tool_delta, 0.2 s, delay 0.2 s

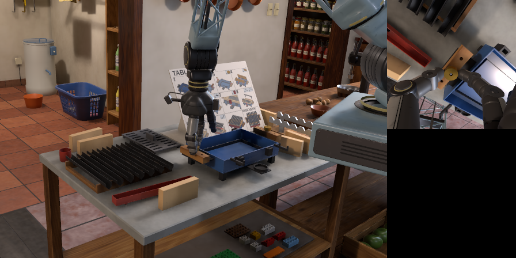R 33 493 1261, 1 100 1, 25 -1 97, 25, tips 0 -26 176, 30 124 157, 0 22 179, -30 124 157. Base. Camera 599, 2 33 94, 100 -5 0

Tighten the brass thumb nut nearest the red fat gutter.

R500500500500500519481t500525491i500488509m500466483r500489509 B500500500
